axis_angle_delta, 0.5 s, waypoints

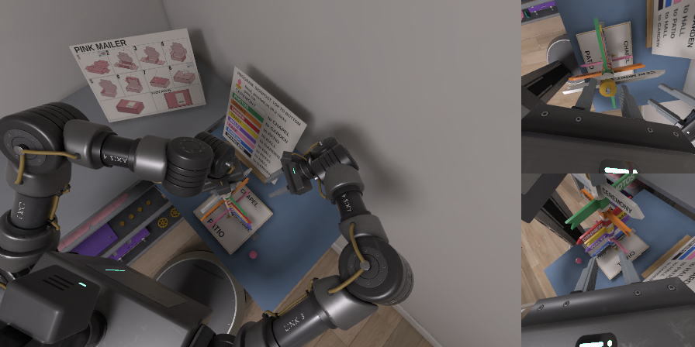R 512 -190 247, -43 56 -71, 79 61 0, 39. L 435 -76 305, 0 -1 -100, 68 -73 1, 41. Base. Camera 264 -249 961, 36 14 -92, 40 -91 2

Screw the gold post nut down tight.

right position: 0.0 0.0 0.0
left position: 0.0 0.0 0.0; rotation: 0.00 0.01 1.00 60.7
base: 0.0 0.0 0.0
